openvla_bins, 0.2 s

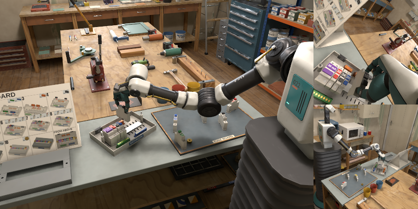R -161 13 1215, 0 85 52, -74 -35 58, 25, tips 14 19 124, 15 73 125, 7 45 62, -10 43 56, -22 42 50. Base. Camera 812, -1 -85 -53

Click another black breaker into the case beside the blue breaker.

128 128 128 128 130 128 27 128 128 128 128 128 128 128 128 128 128 128 128 128 128 128 128 128 128
